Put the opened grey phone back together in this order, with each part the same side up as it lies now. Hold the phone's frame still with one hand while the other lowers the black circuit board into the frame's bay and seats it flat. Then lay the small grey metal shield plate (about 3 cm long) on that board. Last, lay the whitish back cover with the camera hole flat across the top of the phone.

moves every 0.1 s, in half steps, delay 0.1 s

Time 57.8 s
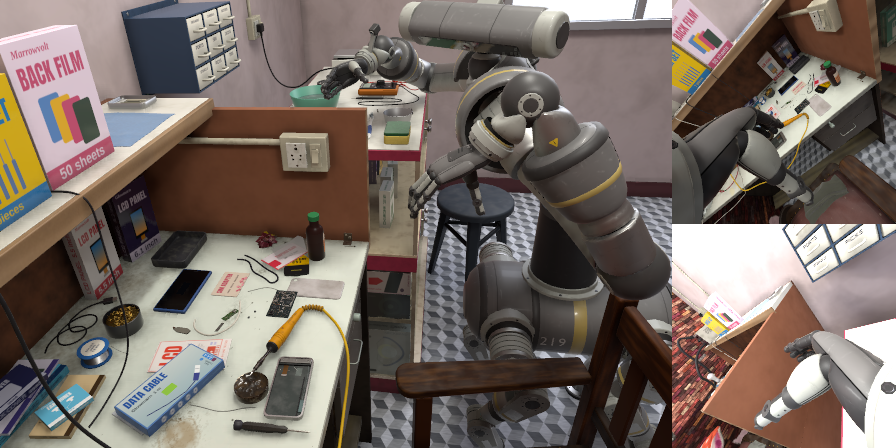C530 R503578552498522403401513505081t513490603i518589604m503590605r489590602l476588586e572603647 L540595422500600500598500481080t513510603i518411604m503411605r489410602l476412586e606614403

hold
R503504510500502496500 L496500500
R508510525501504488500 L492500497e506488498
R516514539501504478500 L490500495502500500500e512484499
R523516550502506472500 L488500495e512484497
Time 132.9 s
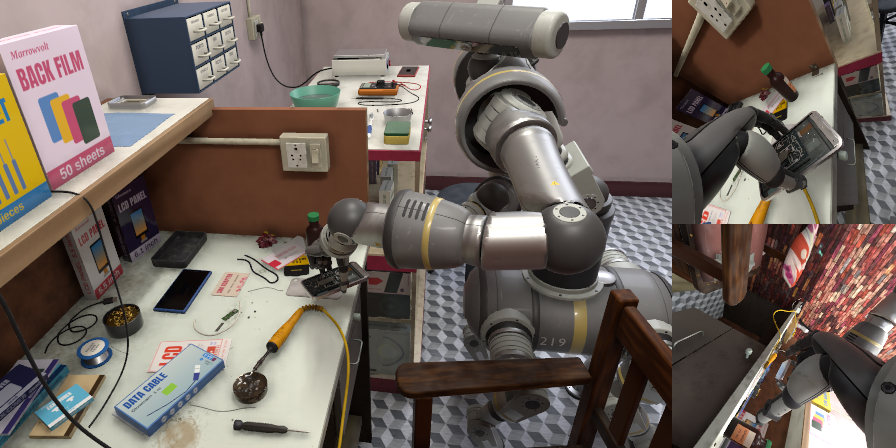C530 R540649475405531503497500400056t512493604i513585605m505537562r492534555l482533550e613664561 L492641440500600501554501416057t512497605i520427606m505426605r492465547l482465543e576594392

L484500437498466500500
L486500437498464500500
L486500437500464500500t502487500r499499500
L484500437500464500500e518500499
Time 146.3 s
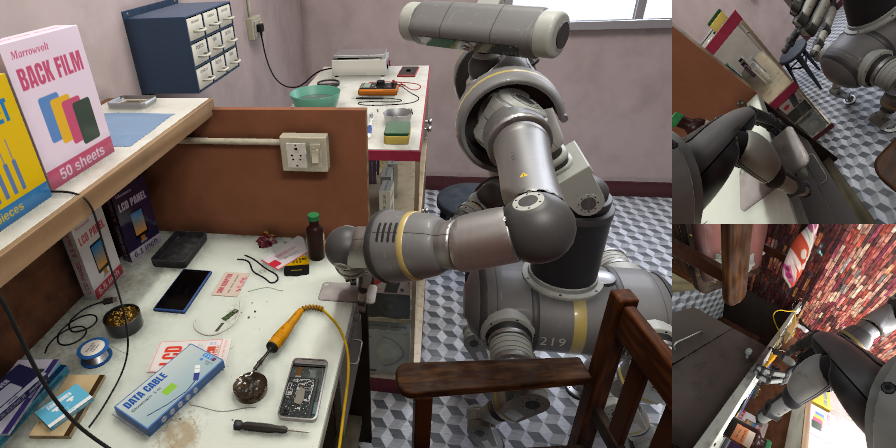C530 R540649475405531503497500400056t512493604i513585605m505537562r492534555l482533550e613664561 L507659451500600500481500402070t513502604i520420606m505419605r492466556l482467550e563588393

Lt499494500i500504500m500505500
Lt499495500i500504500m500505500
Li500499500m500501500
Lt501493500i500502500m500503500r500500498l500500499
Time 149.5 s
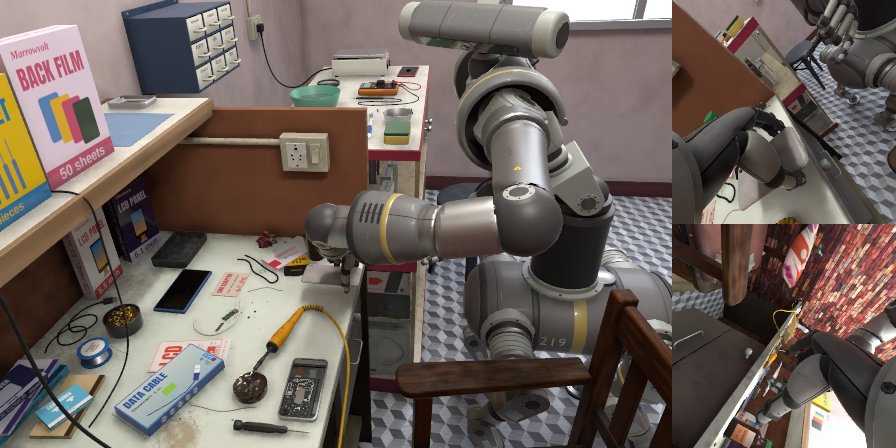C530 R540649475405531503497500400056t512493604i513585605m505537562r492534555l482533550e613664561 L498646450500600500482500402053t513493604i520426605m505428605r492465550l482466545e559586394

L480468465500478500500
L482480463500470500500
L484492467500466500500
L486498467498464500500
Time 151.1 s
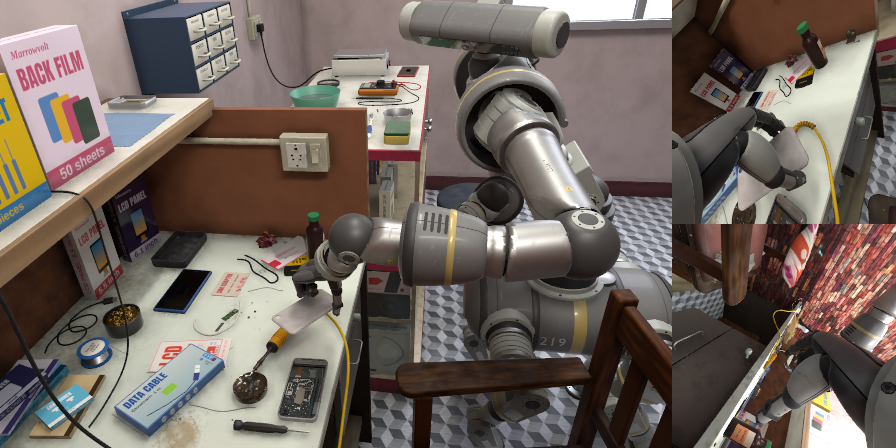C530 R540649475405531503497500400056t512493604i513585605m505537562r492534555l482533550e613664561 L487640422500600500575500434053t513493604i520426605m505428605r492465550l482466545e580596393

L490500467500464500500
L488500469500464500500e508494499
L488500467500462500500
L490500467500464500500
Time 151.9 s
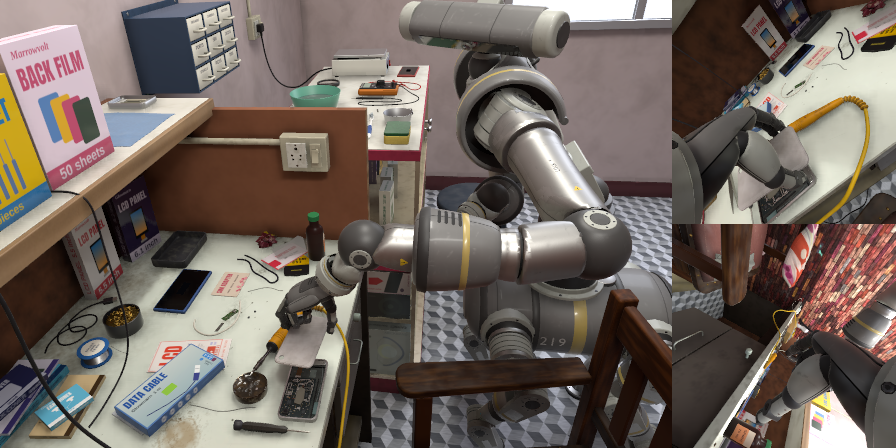C530 R540649475405531503497500400056t512493604i513585605m505537562r492534555l482533550e613664561 L482641406500600500598500482053t513493604i520426605m505428605r492465550l482466545e582596393

L492522461500494500500
L495514478t502493500i499504500r500499499
hold
hold
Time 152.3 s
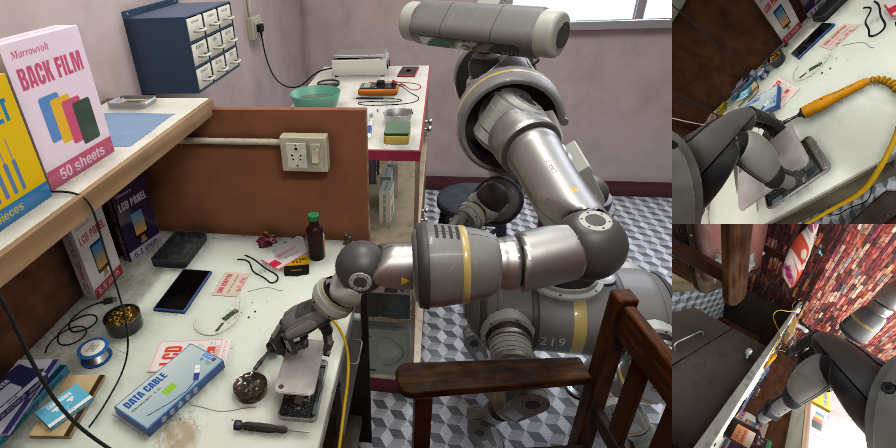C530 R540649475405531503497500400056t512493604i513585605m505537562r492534555l482533550e613664561 L481645399500600500599500487053t514493604i520426605m505429605r492465550l482466545e581596393

hold
Lt499494500
hold
hold
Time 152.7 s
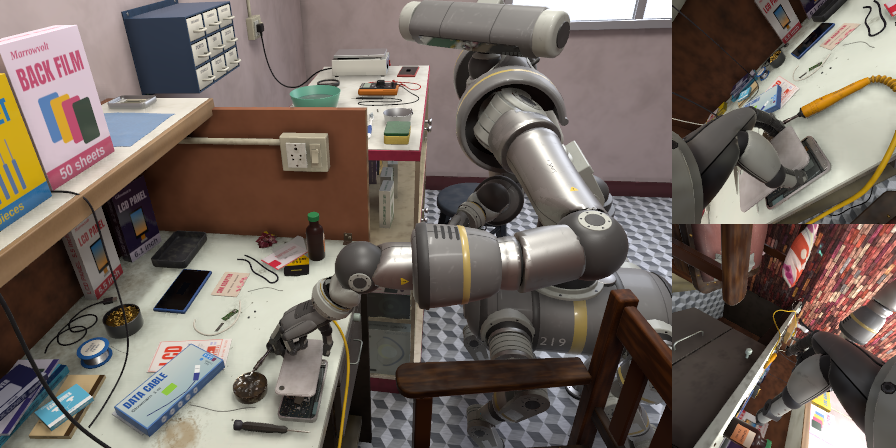C530 R540649475405531503497500400056t512493604i513585605m505537562r492534555l482533550e613664561 L481645399500600500599500487053t514493604i520426605m505429605r492464549l482466545e581596393

L500506500504500500500
L500512498508502499500
L500516498510502499500
L500516500512502499500
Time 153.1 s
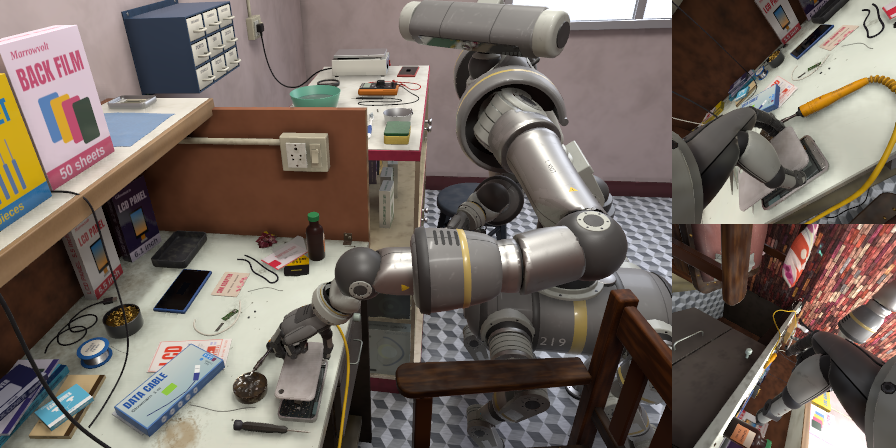C530 R540649475405531503497500400056t512493604i513585605m505537562r492534555l482533550e613664561 L481647399501600505599500486053t513493604i520426605m505429605r492464549l482466545e581596393

L500516500512502499500
L498514498510502499500
L500516498e494492498
L500516500504500500500e496496500
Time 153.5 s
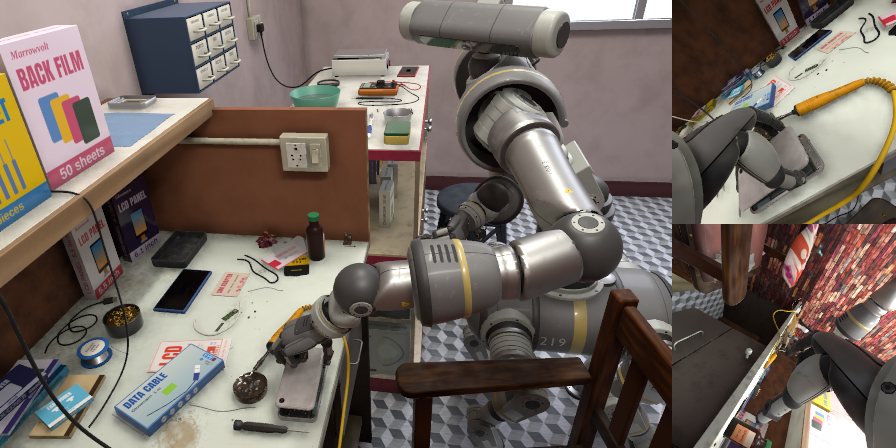C530 R540650475405531503497500400056t512493604i513585605m505537562r492534555l482533550e613664561 L481650399502599512599500485053t513493604i520426605m505429605r492464549l482466545e579596393

L500516502e498500500
L500512500
hold
hold
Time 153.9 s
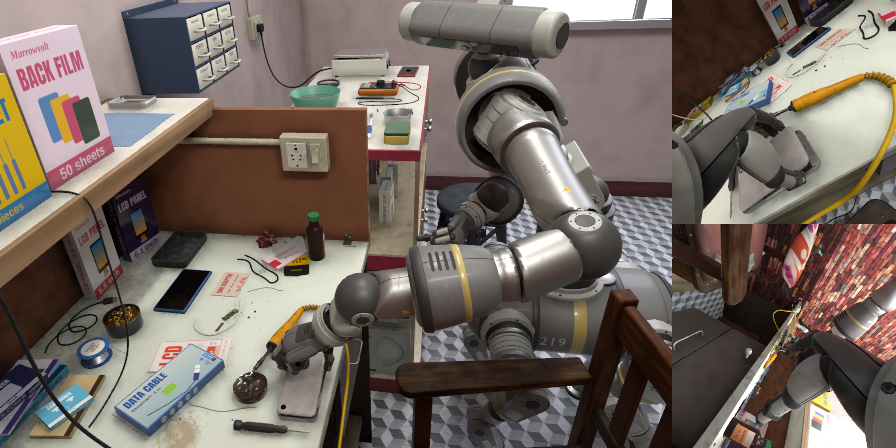C530 R540649475405531503497500400056t512493604i513585605m505537562r492534555l482533550e613664561 L481653400502599513599500485053t513493604i520426605m505429605r492464549l482466545e579596393

hold
Lt500495500i500502500m500501499
Lt500498500i500501500m500501500
Lt500501500i500499500m500499500
hold
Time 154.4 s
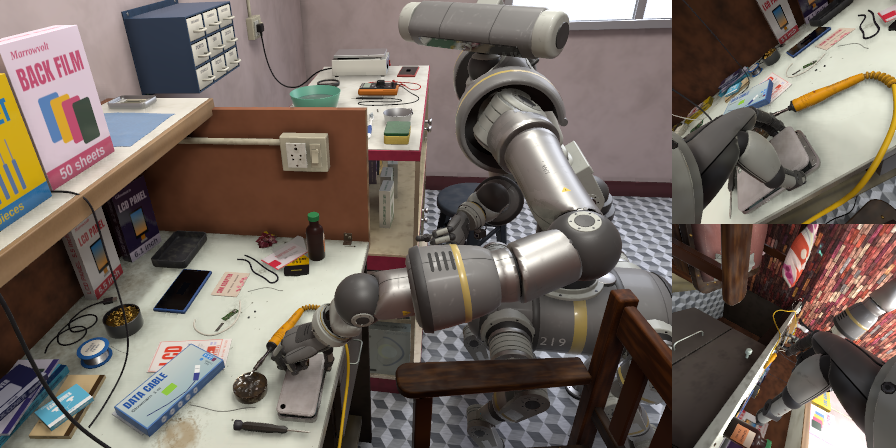C530 R540649475405531503497500400056t512493604i513585605m505537562r492534555l482533550e613664561 L481653400502599513599500485054t513493604i520426605m505428605r492464549l482466545e579596393

Lt500501500i500499500m500499500
Lt500501500i500499500m500499500
Lt500503500i500497500m500497500
Lt500507500i500494500m500493500r500500501l500500501
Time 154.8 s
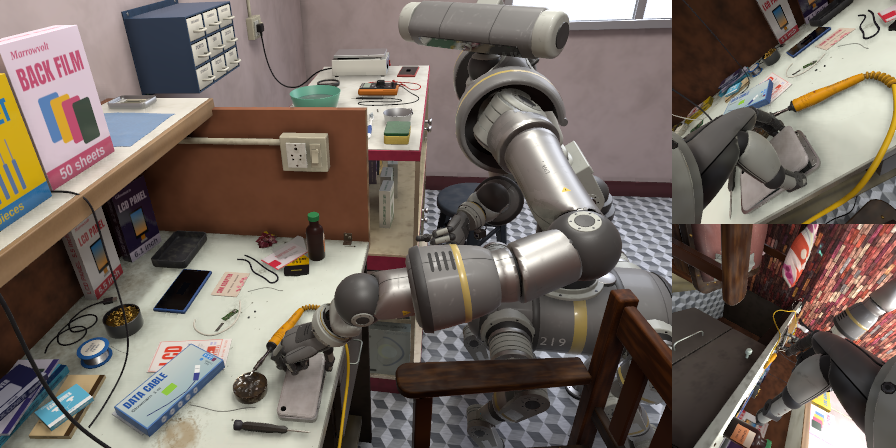C530 R540649475405531503497500400056t512493604i513585605m505537562r492534555l482533550e613664561 L481653400502599513599500485057t513495604i520424605m505426605r492464549l482466545e579596393

Lt500508500i500493500m500492500l500501503
Li500496500r500500502
Li500499500l500501503
Lr500502503
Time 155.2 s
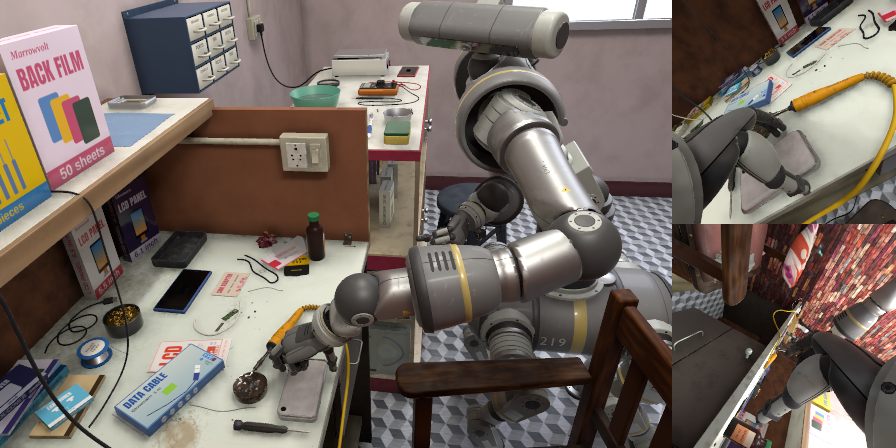C530 R540649475405531503497500400056t512493604i513585605m505537562r492534555l482533550e613664561 L481653400502599513599500485072t513503604i520418605m505419605r492465551l482467548e579596393

Lr500502503
Ll500500501
L500502500r500500502
Ll501500501
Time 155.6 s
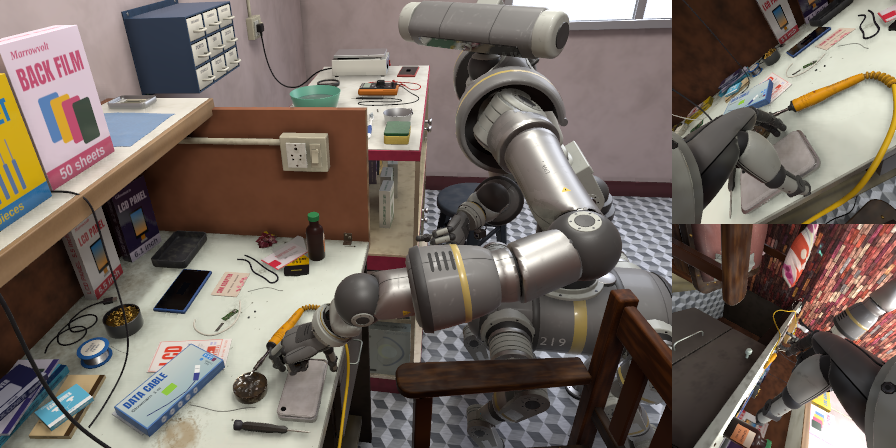C530 R540649475405531503497500400056t512493604i513585605m505537562r492534555l482533550e613664561 L481653400502599513599500485072t513503604i520418605m505419605r492466554l482467549e579596393

L500502500
L500502500
L500500500
L500486500
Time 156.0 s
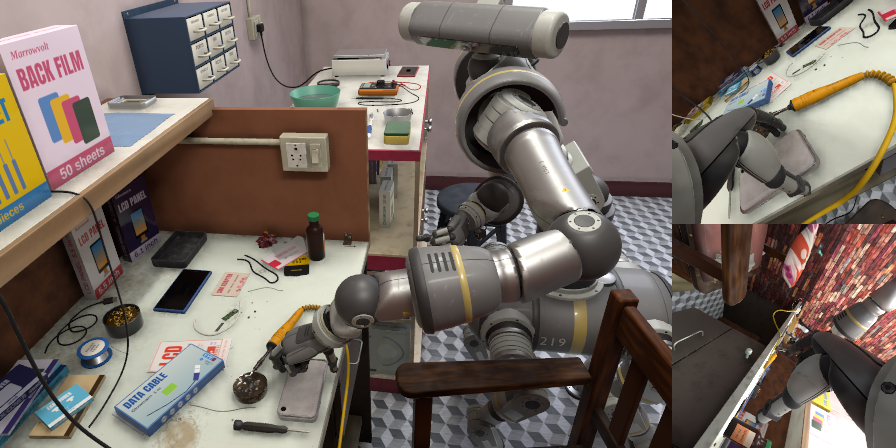C530 R540649475405531503497500400056t512493604i513585605m505537562r492534555l482533550e613664561 L481653400502599513599500485072t513503604i520418605m505419605r492466555l482467550e579596393

L500472496
L499468486496500500500
L496474476490500501500
L494478470488500501500
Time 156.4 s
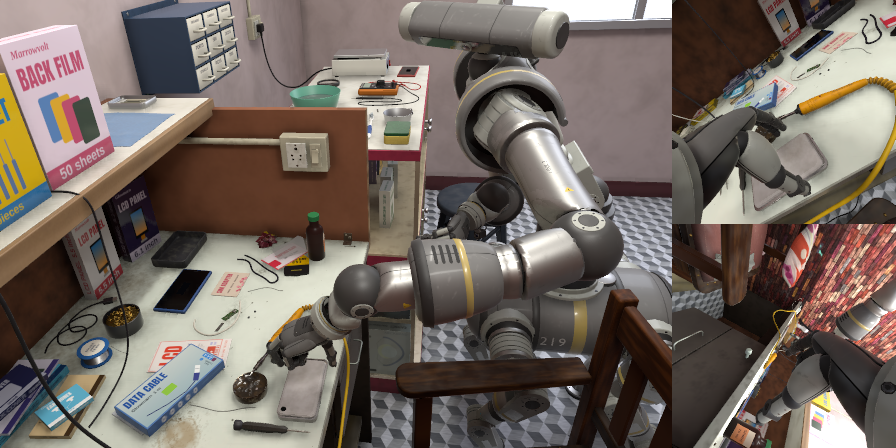C530 R540649475405531503497500400056t512493604i513585605m505537562r492534555l482533550e613664561 L480647397501600510599500485072t513503604i520418605m505419605r492466555l482467550e580596393

L494480466488500501500
L496482466488498501500
L496484470488498501500
L497492482492500501500
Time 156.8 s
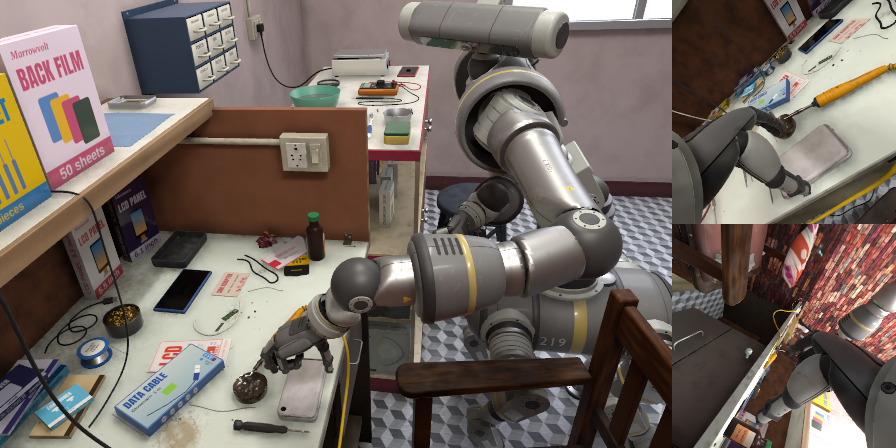C530 R540649475405531503497500400056t512493604i513585605m505537562r492534555l482533550e613664561 L479643389500600501599500486072t513503604i520418605m505419605r492466555l482467550e579595392

hold
hold
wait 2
L501516508
L501530514
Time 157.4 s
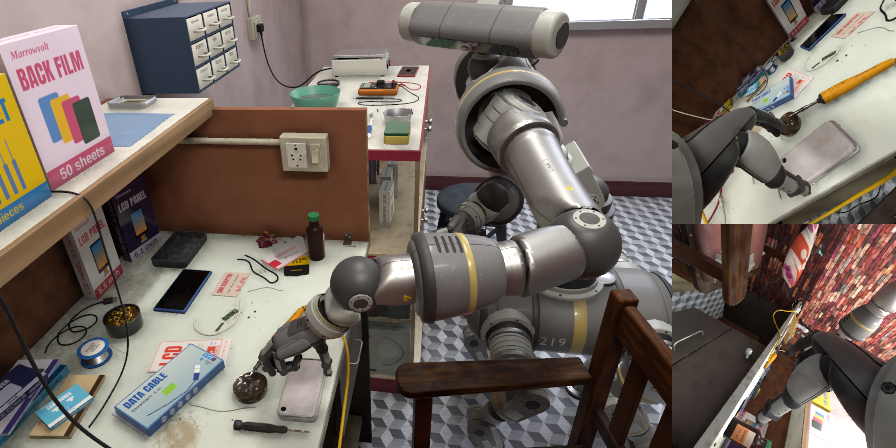C530 R540649475405531503497500400056t512493604i513585605m505537562r492534555l482533550e613664561 L479643389500600500599500485072t513503604i520418605m505419605r492466555l482467550e579595393

L501536516502500502500
L501536516
L501530512
L500524506
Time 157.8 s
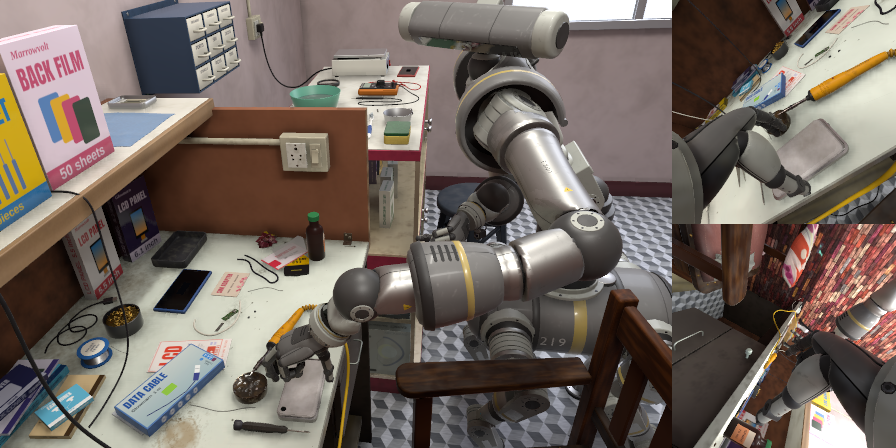C530 R540649475405531503497500400056t512493604i513585605m505537562r492534555l482533550e613664561 L479651392499600500599501485072t513503604i520418605m505419605r492466555l482467550e579596393

L500520502
L500516500e496490498
L500508500e498494500
hold
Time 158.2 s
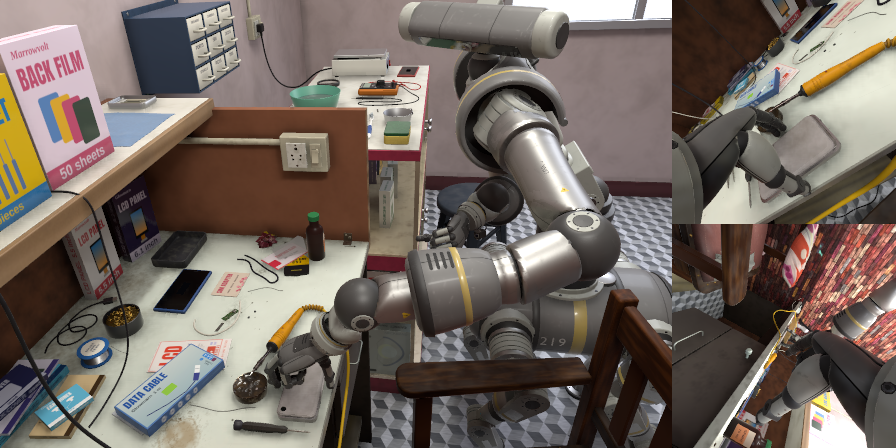C530 R540649475405531503497500400056t512493604i513585605m505537562r492534555l482533550e613664561 L479655392499600500599501485072t513503604i520418605m505419605r492466555l482467550e578595392

hold
hold
Lt500498500i500502500m500502500
Lt500494500i500505500m500505500
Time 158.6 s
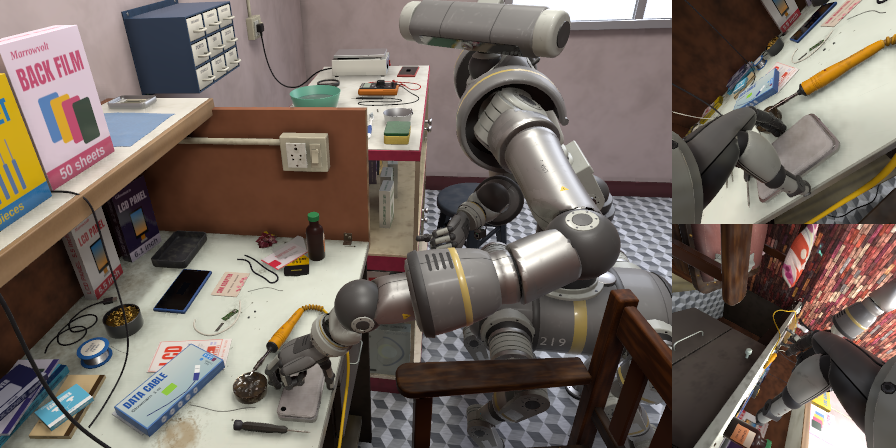C530 R540650475405531503497500400056t512493604i513585605m505537562r492534555l482533550e613663561 L479655392499600500599501485072t513503604i520418605m505419605r492466555l482467550e578595393

Li500505500
Lt499495500i500505500m500505500
Lt500496500i500502500m500502500
Lt500495500i500502500m500502500r500500498l500500498
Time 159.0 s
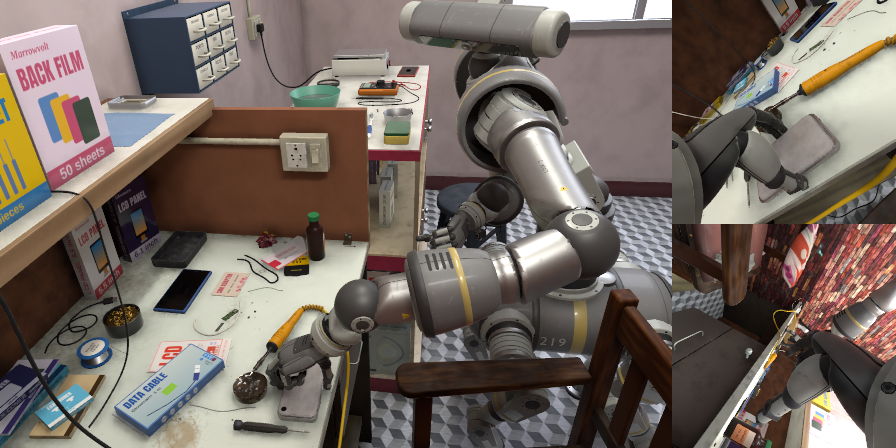C530 R540649475405531503497500400056t512493604i513585605m505537562r492534555l482533550e613663561 L479655392499600500599501485061t513498604i520424605m505424605r492466555l482467550e578595393

Lt500495500i500503500m500503500
Lt500495500r500500497l500500498
Li500503500l500500498
Lt500495500m500503499
L502500500t500496500r500499499l500499499
Lt500497500i500502500m500502500
hold
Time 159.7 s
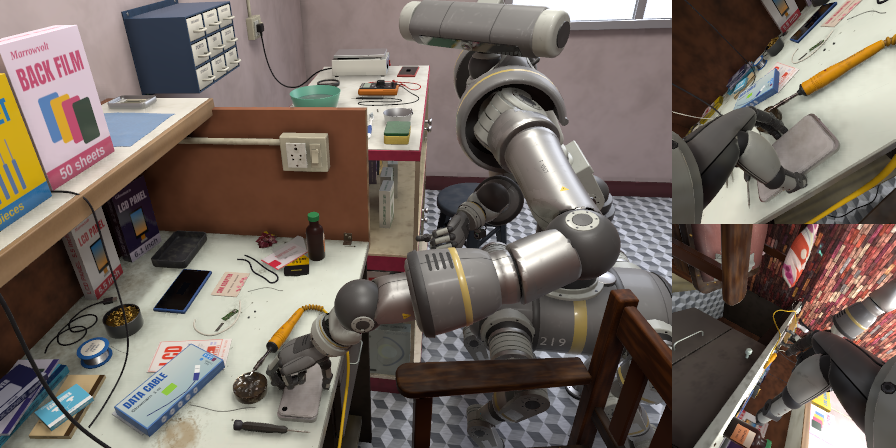C530 R540649475405531503497500400056t512493604i513585605m505537562r492534555l482533550e613663561 L479655392499600500599501485058t513496604i520425605m505425605r492466552l482467547e579596393

Lt500497500i500501500m500501500r500500501l500500501
Lt500498500
Lr500500502l500501502
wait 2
Lt500499500i500501500m500501500
Lt500499500i500500501m500500501r500500499l500499499
Lt500501500i500499500m500499500
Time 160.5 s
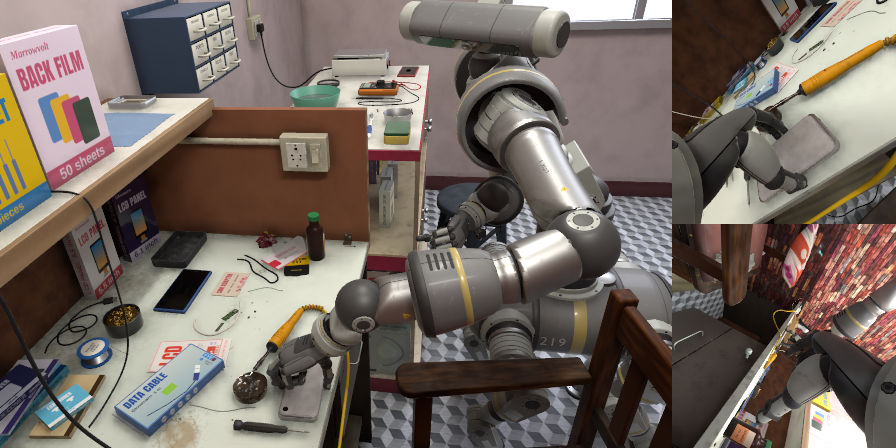C530 R540649475405531503497500400056t512493604i513585605m505537562r492534555l482533550e613663561 L480655392499600500599501485060t513497604i520425605m505425605r492466553l482467548e579596393

Li500499500m500499500
Lt500502500i500499499m500499499
Li500498500m500498500
Lt500505500i500495500m500495500
Lt500505500i500495500r500500501l500500501
Li500497500r500500502l500501502
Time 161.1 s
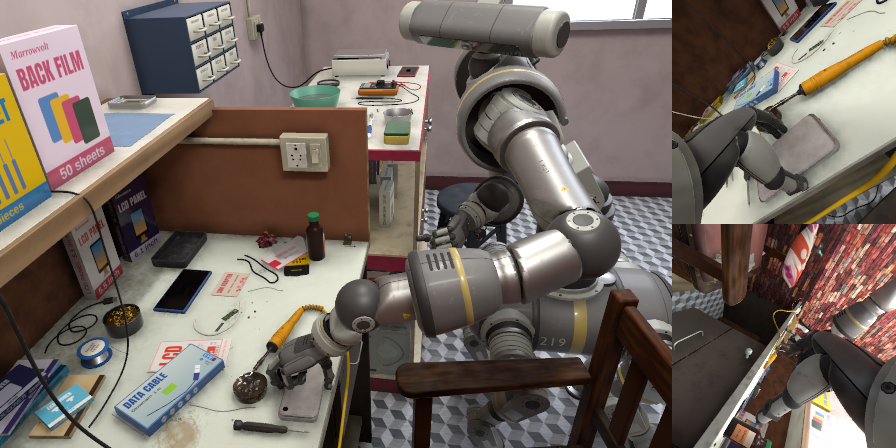C530 R540649475405531503497500400056t512493604i513585605m505537562r492534555l482533550e613663561 L480655392499600500599501485067t513501604i520420605m505421605r492466553l482466548e579596393

Lt500501500
Lr500501502
Ll501500501
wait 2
L500494498
L500480498
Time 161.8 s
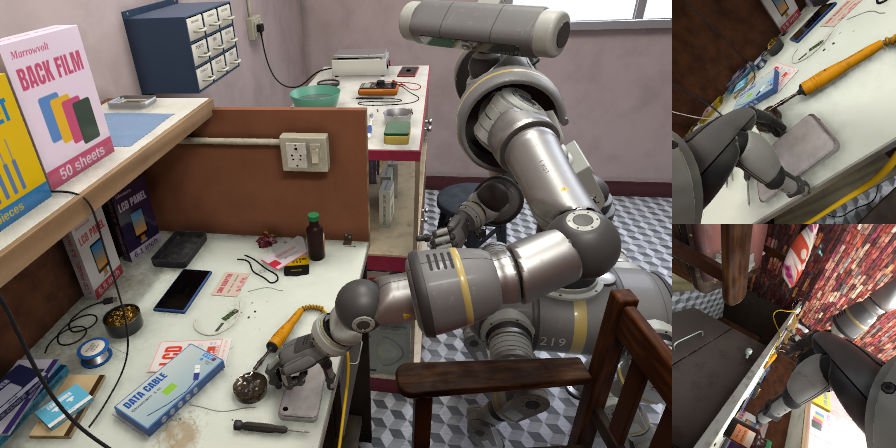C530 R540649475405531503497500400056t512493604i513585605m505537562r492534555l482533550e613663561 L480655392499600500599501485072t512503604i520418605m505419605r492467555l482467550e579596393

L500468496
L499460490
L497460484
L497464482
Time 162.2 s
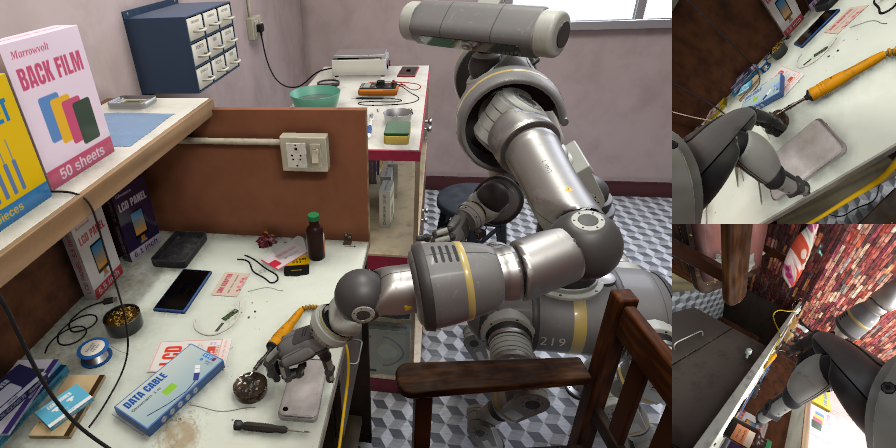C530 R540649475405531503497500400056t512493604i513585605m505537562r492534555l482533550e613663561 L479648391499600500599501485072t512503604i520418605m505419605r492467555l482467550e580596393

L497472486
hold
hold
hold
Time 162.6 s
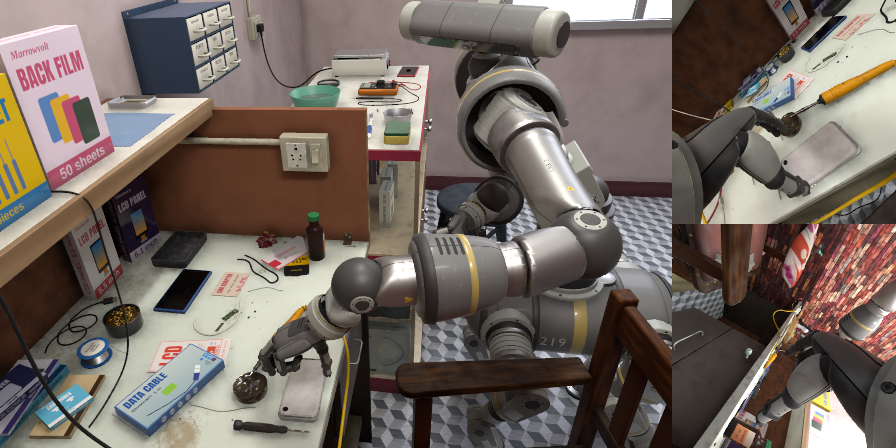C530 R540649475405531503497500400056t512493604i513585605m505537562r492534555l482533550e613663561 L479643388499600501599501485072t512503604i520418605m505419605r492467555l482467550e579596393

hold
hold
L504478500
L510454503
L520434507500500506500e524504500
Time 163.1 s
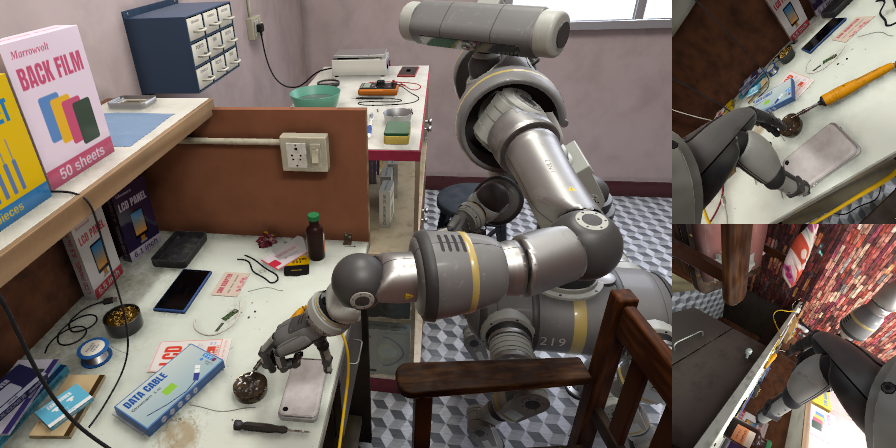C530 R540649475405531503497500400056t512493604i513585605m505537562r492534555l482533550e613663561 L480638389499600500599501485072t512503604i520418605m505419605r492467555l482467550e580596393

L527424510501498512500e538510500
L539420515503498518500e554522507
Re500498502 L547422517502498526500e565532514
L551432519504496530500
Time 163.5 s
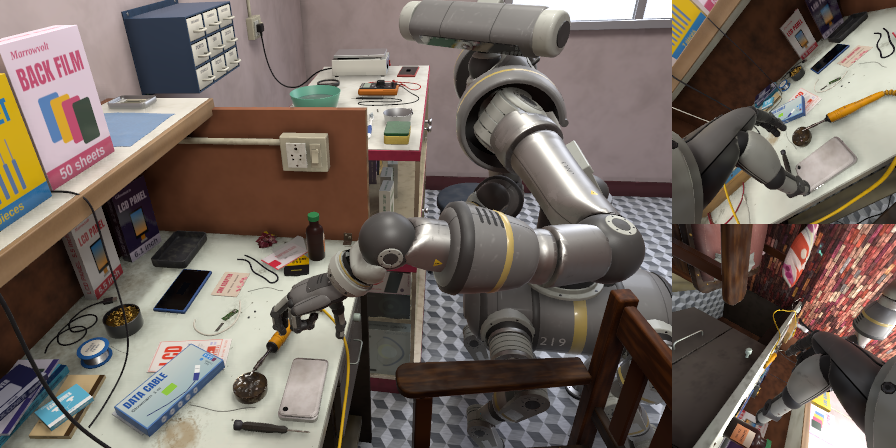C530 R540649475405531503497500400056t512493604i513585605m505537562r492534555l482533550e613663562 L488621392485599501598516487072t512503604i520418605m505419605r492467555l482467550e592600395

L547446519504496528500
L535456514504498524500
L527470510503498516500
L514486507501500508500
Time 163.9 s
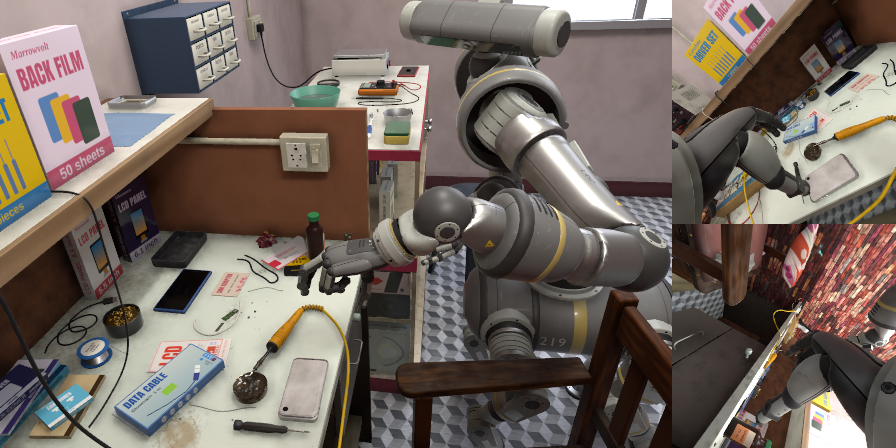C530 R540649475405531503497500400056t512493604i513585605m505537562r492534555l482533550e613663562 L495611395467594503594533490072t512503604i520418605m505419605r492467555l482467550e602608399

L504496502
hold
hold
hold
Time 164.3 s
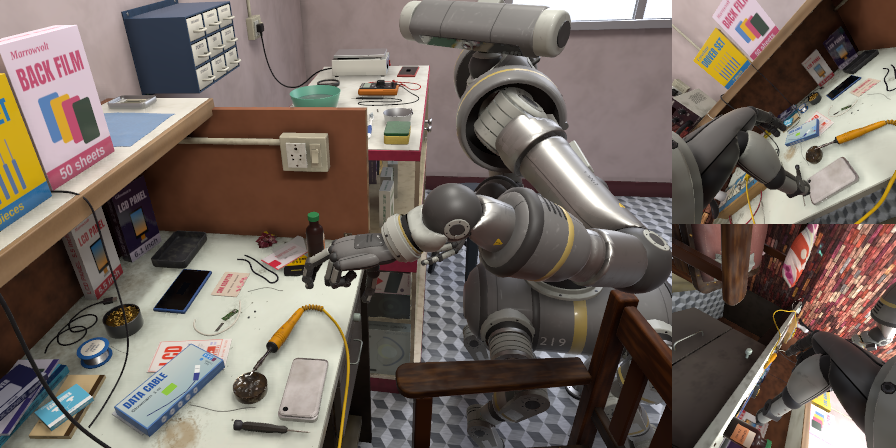C530 R540649475405531503497500400056t512493604i513585605m505537562r492534555l482533550e613663562 L496611395466594504593534489072t512503604i520418605m505419605r492467555l482467550e603608400

hold
hold
hold
hold
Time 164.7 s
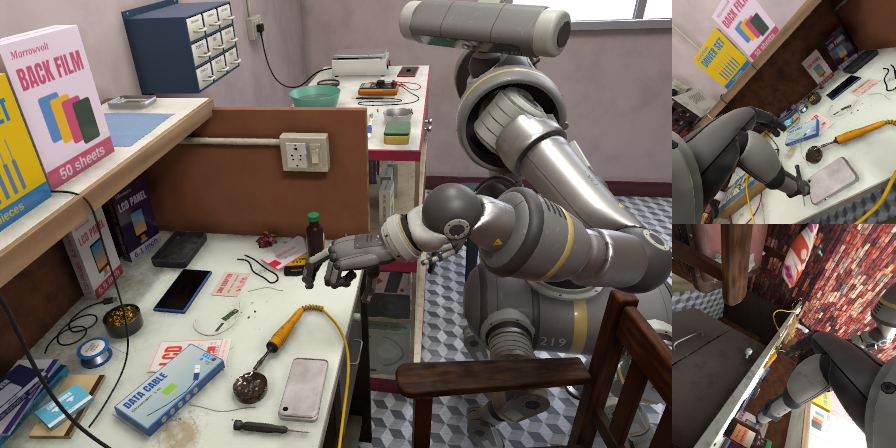C530 R540649475405531503497500400056t512493604i513585605m505537562r492534555l482533550e613663562 L496611395466594504593534489072t512503604i520418605m505419605r492467555l482467550e603608399

hold
hold
